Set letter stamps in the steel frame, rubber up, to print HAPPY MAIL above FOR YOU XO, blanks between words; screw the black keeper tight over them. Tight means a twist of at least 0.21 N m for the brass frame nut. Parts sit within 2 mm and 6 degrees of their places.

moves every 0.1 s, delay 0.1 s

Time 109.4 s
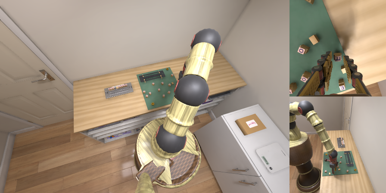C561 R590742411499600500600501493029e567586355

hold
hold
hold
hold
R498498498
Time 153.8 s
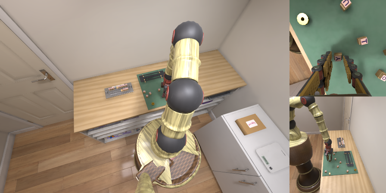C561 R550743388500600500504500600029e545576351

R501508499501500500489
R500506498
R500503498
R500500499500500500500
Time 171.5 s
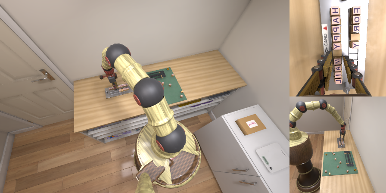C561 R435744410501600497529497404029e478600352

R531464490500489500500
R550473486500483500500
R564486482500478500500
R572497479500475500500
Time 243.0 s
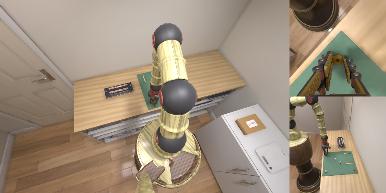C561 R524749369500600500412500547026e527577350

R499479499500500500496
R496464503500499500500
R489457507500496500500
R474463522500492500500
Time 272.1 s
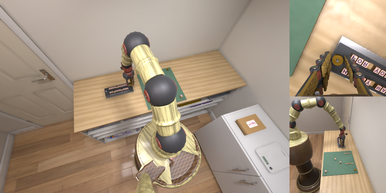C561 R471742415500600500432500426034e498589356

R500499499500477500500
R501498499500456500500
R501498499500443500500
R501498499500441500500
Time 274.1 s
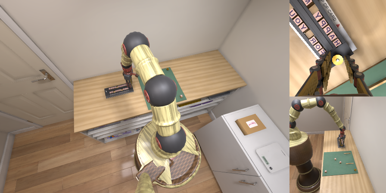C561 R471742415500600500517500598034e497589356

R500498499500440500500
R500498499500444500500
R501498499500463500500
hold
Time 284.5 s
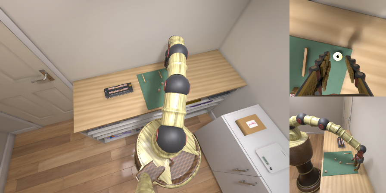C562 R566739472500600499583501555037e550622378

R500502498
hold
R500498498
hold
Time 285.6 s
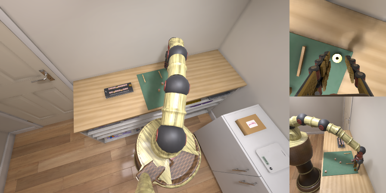C562 R566742472500600500580500560037e551624379

R500499495
R501501492501501500500
R501504493
R501507496
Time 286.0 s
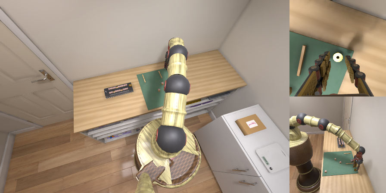C562 R566743470500600500581500559037e551623378

R500508499
R500509499
R500508498
R500508497500500500485
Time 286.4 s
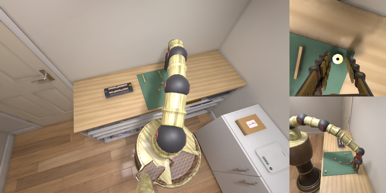C562 R567747471500600500581500559037e551625379

R500505498
R500502498
R500500498
hold
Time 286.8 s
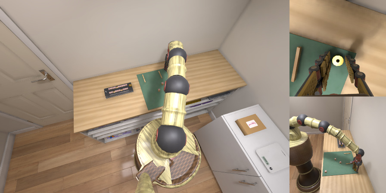C562 R567749470500600500581500559034e551628379

hold
R499498498
hold
hold
hold
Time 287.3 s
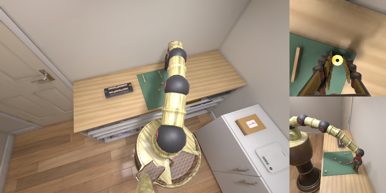C562 R567749471500600500581500559026e551628379

hold
R500487498
R498475497500499500500
R492459495501494500500
R480454488500488500500
R461461480500482500500
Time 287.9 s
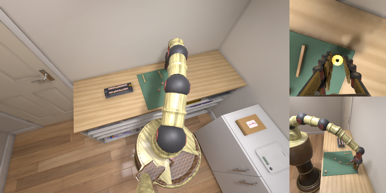C562 R565742469500600501579500561026e550620377

R444477471499477500500
R435492466499473499500
R433497467499470500500
R434498467499468500500
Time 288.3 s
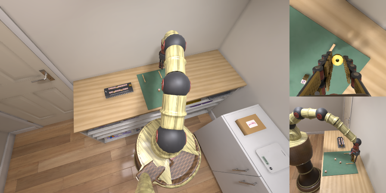C561 R546732461501600502558498582026e540602373

R435498466499468501500
R434497466499467501500
R434498466499465501500
R433498467499464500500
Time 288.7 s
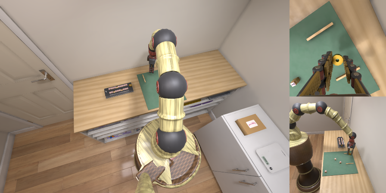C561 R520732448500600501517499599026e526593367

R434499466499464500500
R434498467500463500500
R434498466500463501500
R434497467499463501500
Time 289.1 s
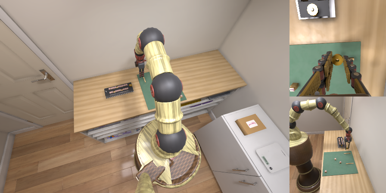C561 R494732435501600501467500594026e512589362

R434498466499463501500
R434499467499463501500
R434499467500464501500
R434498467499464500500
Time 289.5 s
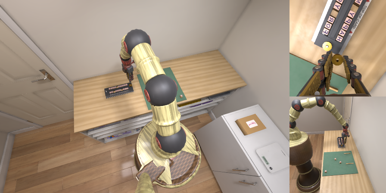C561 R467732423501600501424500565026e497587355

R434498467499465500500
R434498467499466501500
R436499468500467501500
R441500471500470501500
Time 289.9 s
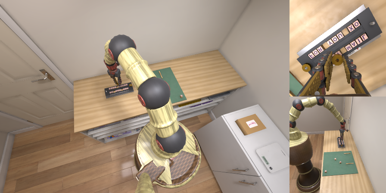C561 R441732410501600500402501522026e483588348

R448502474499473501500
R460505480499477501500
R472509486500480501500
R486510493500488501500
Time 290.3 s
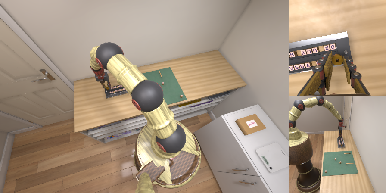C561 R419733400501600501402501483026e471592343

R495508497
R500503500
hold
hold
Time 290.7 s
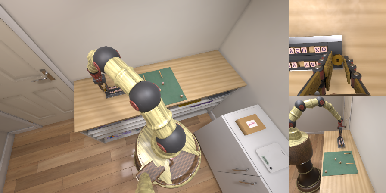C561 R415737398501600501404501472026e468595342

hold
hold
R502499500
R503499501
R504499501
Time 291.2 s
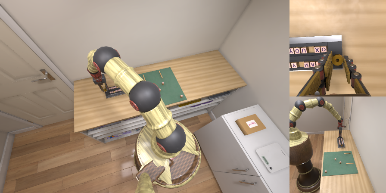C561 R415737398501600501404501473026e468595342

hold
hold
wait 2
R501500500
R500501500499500501500
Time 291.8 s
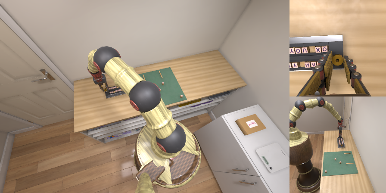C561 R415738398501600501404501473026e468595342

R501503500
R501504500
R501504499
R501504499
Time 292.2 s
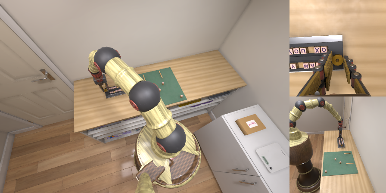C561 R415739398500600500404500473026e468597343

R501504500
R502503500
hold
R501498500
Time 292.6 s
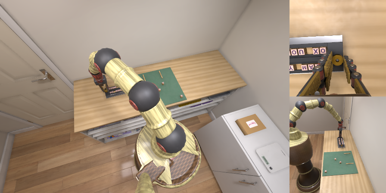C561 R415741399500600500404500473026e468598344

hold
hold
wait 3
R502498500501523500500
R502498500501546500500
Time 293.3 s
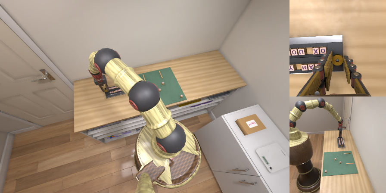C561 R415741399500600500404500473026e468598344

R502498500500559501500
R502498500500559501500
R502498500500560500500
R502498499500560500500
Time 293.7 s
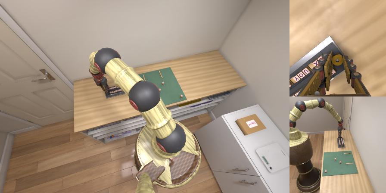C561 R415741399499600500409499542026e468598344

R502498499500560500500
R502498499500560500500
R502498499500560500500
R502498499500560501500
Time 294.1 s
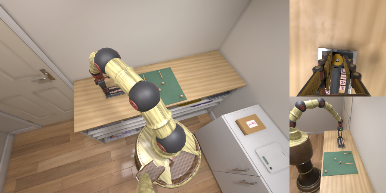C561 R415741398500600500469499595026e468598343

R502498499500560500500
R502498499500560500500
R502498499500560500500
R501498499501560500500
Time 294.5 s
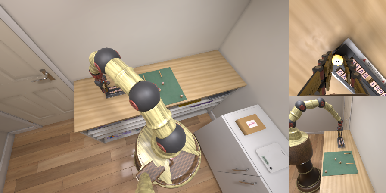C561 R416741398500600500550500587026e468598343

R501498499501560500500
R501498499501560500500
R501498499500560501500
R501498499500560501500
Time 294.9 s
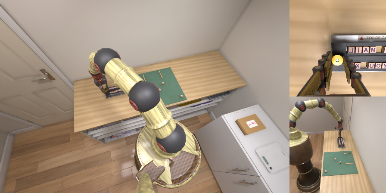C561 R415741398500600501598500522026e468598343

R501498499500560501500
R501498499501560500500
R501498499500560500500
R501498500500560501500
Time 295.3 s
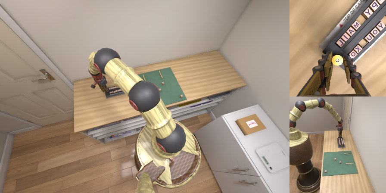C561 R415742398500600501582500443026e468598343

R501498500500560501500
R501498500501560500500
R501498500501560500500
R501498500500557500510
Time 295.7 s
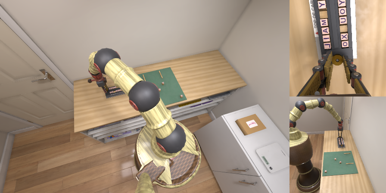C561 R415742398500600500513500401026e468598343

R501498500500538500508
hold
hold
hold
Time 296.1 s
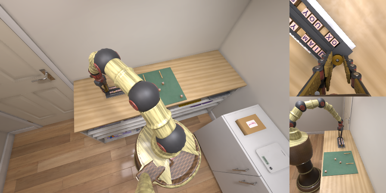C561 R415742398500600500460500408026e468599343

hold
R502499499500496500500
R502499499500477500500
R502498499500456500500
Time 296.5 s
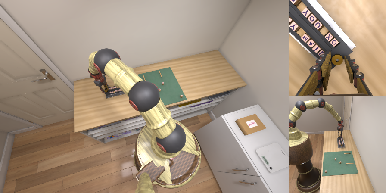C561 R415742398501600500462500408034e468599343

R502498499500443501500
R502498499500440500500
R503498500500440500500
R502497500500440500500
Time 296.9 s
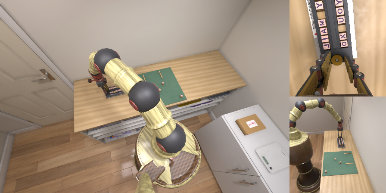C561 R415742398500600501529501404034e468598343

R502498500499440500500
R502498500499440500500
R502498500500440500500
R502498500500440500500
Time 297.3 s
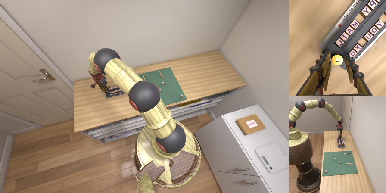C561 R415742398500600501590500457034e468598343

R502498500500440500500
R502498500500440500500
R502498500500440500500
R502499500500440500500
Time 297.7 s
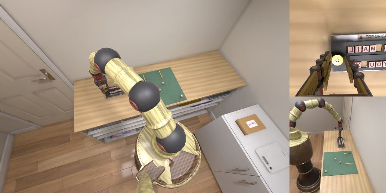C561 R416741398500600501592500538034e468598343

R501499501500440500500
R501498501500440500500
R501498500500440500500
R501498500500440500500
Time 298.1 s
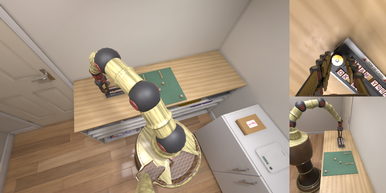C561 R416742398499600501534499594034e468598343

R501498500500440500500
R501498500500440500500
R501498500500440500500
R501498499500440500500
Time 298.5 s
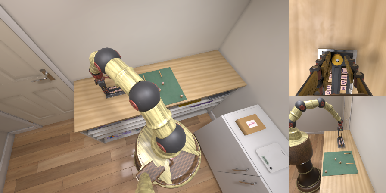C561 R415742399499600500453499588034e468598344

R500498500500440500500
R501498499500440500500
R501498499500440500500
R501498499500444500500
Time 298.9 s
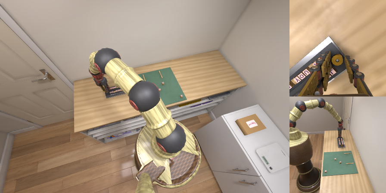C561 R415742399499600500403499525034e468598344

R501498499500463500500
R501498500500484500500
hold
hold
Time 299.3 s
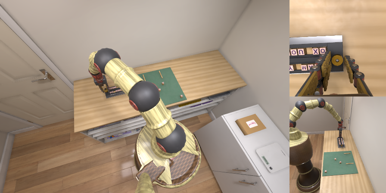C561 R415741398500600500404500472034e468598343

hold
R502499499500501500489
hold
hold
hold
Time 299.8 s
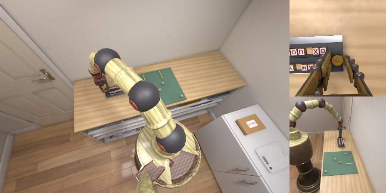C561 R415742398500600500404500472034e468598343

hold
hold
hold
hold
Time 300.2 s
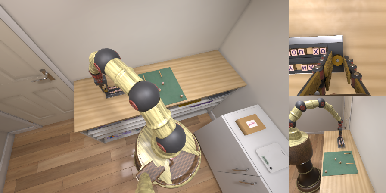C561 R415742398500600500404500472026e468598343

R501498500500512500500
R502498499500534501500
R502498499500552501500
R502498499500559500500
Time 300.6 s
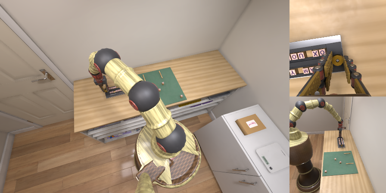C561 R415742398500600500400500491026e468598343

R501498499500560500500
R501498499500560500500
R501498499500560500500
R501498499500560500500
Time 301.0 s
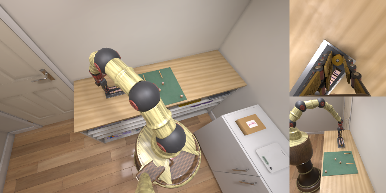C561 R415742398499600501426499567026e468598343

R501498499500560501500
R501498499500560501500
R501498499500560501500
R501498500500560500500
